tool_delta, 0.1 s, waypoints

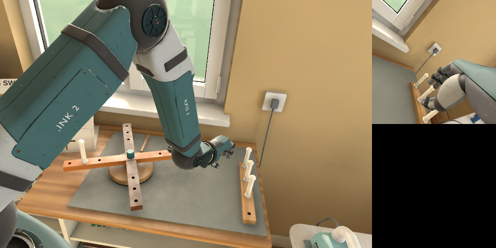R 151 536 638, 30 90 31, 63 -43 65, 32, tips 15 23 124, 24 70 125, 6 70 126. Base. Camera 706, 4 54 84, 100 -7 0

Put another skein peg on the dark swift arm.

R432527517506494511501t500500500m500501500 B501500500
